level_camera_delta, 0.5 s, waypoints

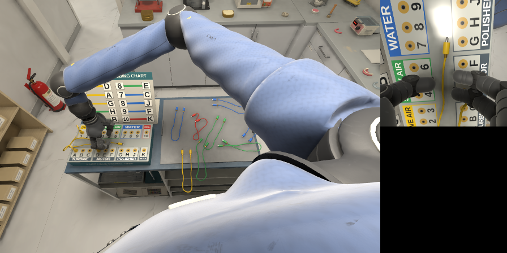R -407 796 414, -1 100 0, -13 0 -99, 24, tips 0 -24 159, 15 23 160, -15 23 160. Base. Head -25 58. Camera 900, 0 85 52, 100 0 0

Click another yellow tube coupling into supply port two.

R530533496500502499501t500499500i500500500m500500499 B500500500 E501500
